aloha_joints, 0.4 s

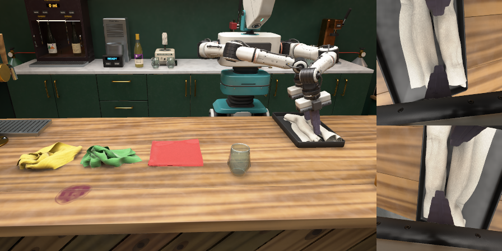R joints 98 -15 -103 59 110 -64 71, 453 214 971, 1 31 -95, 0 -95 -31, 0. L joints 94 17 -102 61 86 -95 -136, 583 201 956, 0 31 -95, 0 95 31, 0. Torso joints 399. Base. Camera 1650 -411 1463, -91 4 -40, 4 100 1
[1.640, 0.290, -1.783, 1.064, 1.494, -1.651, -2.382, 0.00, 1.708, -0.263, -1.801, 1.033, 1.920, -1.117, 1.234, 0.00, 0.399, 0.000, 0.000, 0.000]

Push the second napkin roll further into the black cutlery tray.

[1.632, 0.245, -1.786, 1.038, 1.483, -1.661, -2.362, 0.00, 1.704, -0.178, -1.799, 1.136, 1.904, -1.080, 1.249, 0.00, 0.399, 0.000, 0.000, 0.000]
